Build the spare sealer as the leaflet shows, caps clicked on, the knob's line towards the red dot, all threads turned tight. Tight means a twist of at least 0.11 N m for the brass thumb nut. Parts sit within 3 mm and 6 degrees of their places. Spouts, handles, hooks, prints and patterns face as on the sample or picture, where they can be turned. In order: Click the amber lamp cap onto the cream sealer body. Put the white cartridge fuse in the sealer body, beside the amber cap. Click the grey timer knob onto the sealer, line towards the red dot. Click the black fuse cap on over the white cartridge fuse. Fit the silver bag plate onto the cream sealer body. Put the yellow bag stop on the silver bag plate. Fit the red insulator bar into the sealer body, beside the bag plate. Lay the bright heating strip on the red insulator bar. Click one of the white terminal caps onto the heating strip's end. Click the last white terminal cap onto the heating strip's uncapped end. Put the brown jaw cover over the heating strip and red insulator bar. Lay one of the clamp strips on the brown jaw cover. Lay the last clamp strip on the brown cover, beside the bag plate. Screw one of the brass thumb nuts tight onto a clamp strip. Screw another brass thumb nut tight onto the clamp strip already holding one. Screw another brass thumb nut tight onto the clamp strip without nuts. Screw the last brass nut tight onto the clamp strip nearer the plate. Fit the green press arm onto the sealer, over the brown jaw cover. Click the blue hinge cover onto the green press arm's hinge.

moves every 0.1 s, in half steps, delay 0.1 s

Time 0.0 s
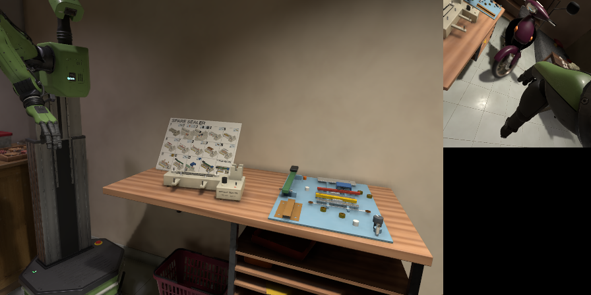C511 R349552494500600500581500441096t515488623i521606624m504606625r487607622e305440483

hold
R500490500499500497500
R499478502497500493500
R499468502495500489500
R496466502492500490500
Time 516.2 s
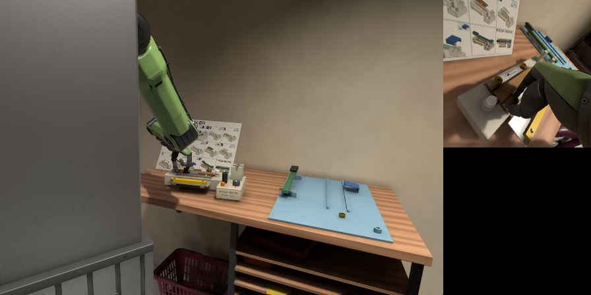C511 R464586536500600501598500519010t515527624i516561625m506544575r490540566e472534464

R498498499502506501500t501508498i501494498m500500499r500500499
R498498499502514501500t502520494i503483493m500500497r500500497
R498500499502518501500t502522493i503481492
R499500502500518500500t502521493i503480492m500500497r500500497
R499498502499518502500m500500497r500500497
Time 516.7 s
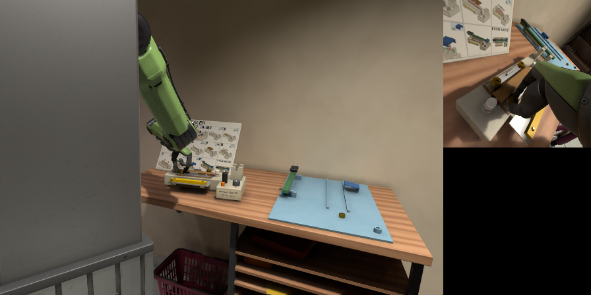C511 R464586536499600502599501511007t515530624i516559625m506544572r490540564e470534465

R500498500497518501500t502516495i502485494m500500497
R500498500497518501500t503516495m500500497r500500497
R500500500498518499500m500500497r500501497
R498498499498518499500m500500497
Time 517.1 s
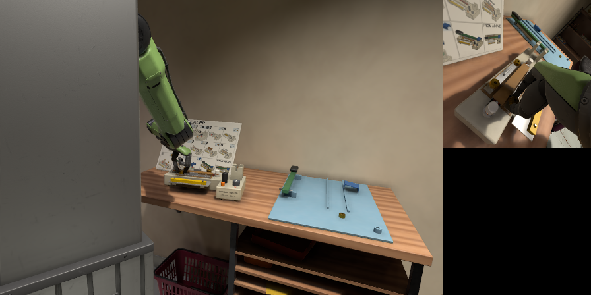C511 R464586536499600501600501498007t513530624i516559625m506544569r490540561e467533468

R498498499498518499500t504516495m500500497r500501497
R500498500498518499500
R498498499498516499500m500500497r500501498
R498498499501518498500
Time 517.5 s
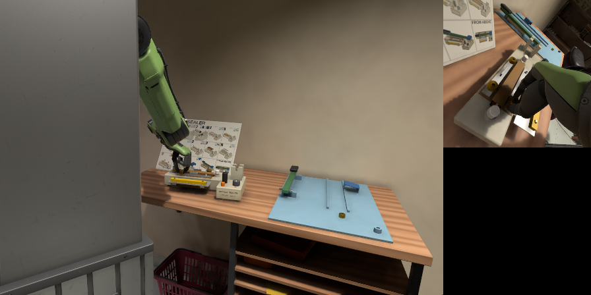C511 R464586536499600499599501485007t514530624i516559625m507544565r490541557e464532470

R498498499501518498500
R498498499501518498500
R498498499504518498500
R499498497507518497500
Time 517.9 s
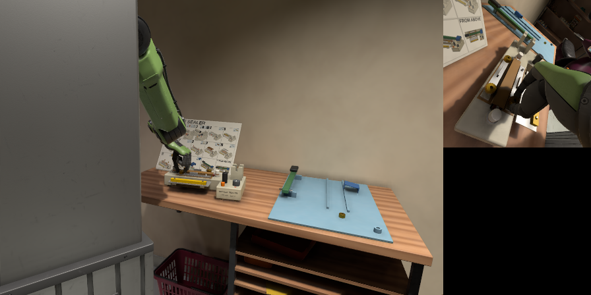C511 R464585536500600500596500473007t514530624i516560625m507544563r490542556e461530473

R499498497507518497500t505516495i503485495m500501499r500501499
R499498497507518497500
R498498499507518497500
R498500499507518497500
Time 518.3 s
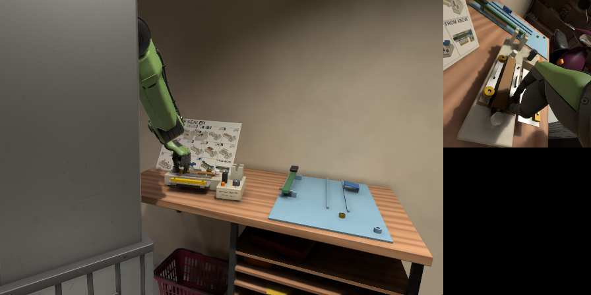C511 R464585536503600504592499461007t514530624i517560625m507545563r490543555e459530473

R500500500507518497500
R500498500507518497500
R500498500505518496500
R498500499505518496500t506516495i501485494
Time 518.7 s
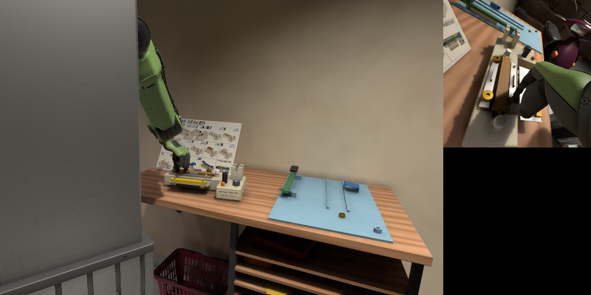C511 R464585536506599508586499449007t514530624i517560625m507545562r490543555e458529474

R499500497505516496500t507520493i502481492
R501498498504510498500t507524492i503478491
R500498500t507528490i505475489
Rt507531487i505472486
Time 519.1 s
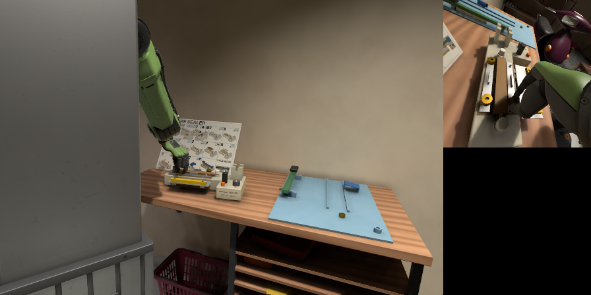C511 R464586536509599511580499440007t514530624i516559625m507545562r490543555e456529475

Rt508534485i506469484
Rt506528489i505475488
Rt502510498i500491497
Rt500499500i500501500
Rt501498500i500502500
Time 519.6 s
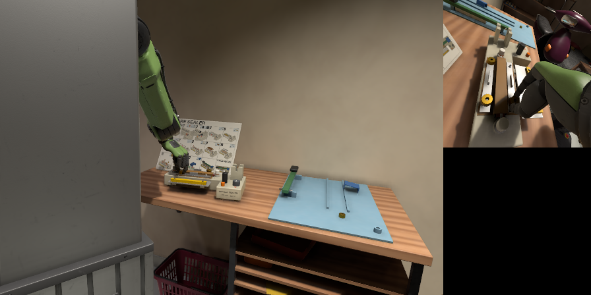C511 R464585536509599511580499440007t513530624i516560625m507545562r490543555e456529476

Rt501497500i500503500
Rt501497500i500503500
hold
Rt500499500i499503500m500499503r500499503
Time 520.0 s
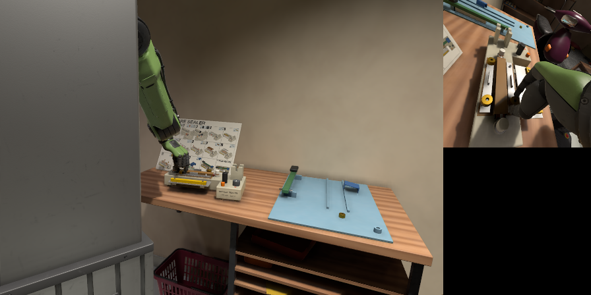C511 R464585536509599511580499440013t514526624i516563625m507545562r490543555e456529476

Rt500501500m500498507r500497506
Rt501501500m500499509r500498507
R500500500499496502500i500501500r500498506
R502498501492478504500m499500504r500500505
